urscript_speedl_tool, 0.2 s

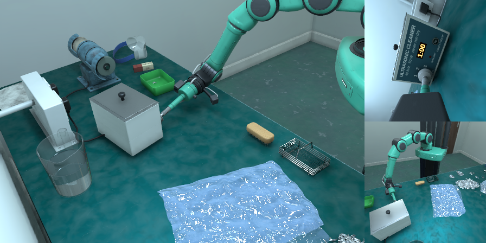R -136 656 928, -69 22 -69, -12 91 40, 40. Camera 704, -5 59 81, 100 8 0

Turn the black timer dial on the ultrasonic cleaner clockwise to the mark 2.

speedl(in_tool([-0.002, 0.001, 0.061, 0.00, 0.00, 0.00]), a=5)
rq_move(0)
